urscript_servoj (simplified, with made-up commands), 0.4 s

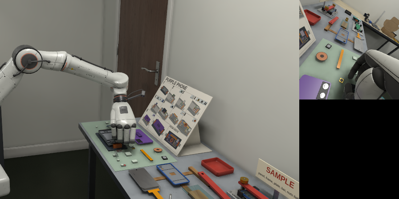R joints 8 34 78 -66 95 90, 659 -227 797, 7 -3 -100, -42 -91 0, 4, tips 25 48 154, 26 85 157, 9 61 105, -14 57 94, -30 55 85. Torso joints 308. Base. Camera -102 -1286 1395, 61 75 -28, 79 -61 8
servoj([0.1437, 0.5863, 1.3607, -1.1486, 1.6575, 1.5747])
rq_move(247)
set_thumb([0.025, 0.048, 0.154])
set_index([0.026, 0.085, 0.157])
set_middle([0.009, 0.061, 0.105])
set_ring([-0.014, 0.057, 0.094])
set_little([-0.030, 0.055, 0.085])
set_torso([0.308])
set_base([0.000, 0.000, 0.0000])

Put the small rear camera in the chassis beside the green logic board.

servoj([0.1531, 0.6522, 1.2887, -1.1511, 1.6646, 1.5668])
set_thumb([0.024, 0.047, 0.155])
set_index([0.025, 0.085, 0.157])
set_middle([0.008, 0.062, 0.105])
set_little([-0.030, 0.055, 0.084])
